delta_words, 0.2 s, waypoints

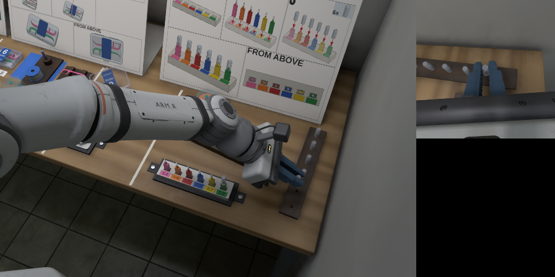R 152 671 334, 72 67 -16, -21 0 -98, 9. Base. Camera 741, -3 84 54, 100 3 0

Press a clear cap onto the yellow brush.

R left 40 up 27 away 3 cw 2 tipleft 1 close 9 B500500500
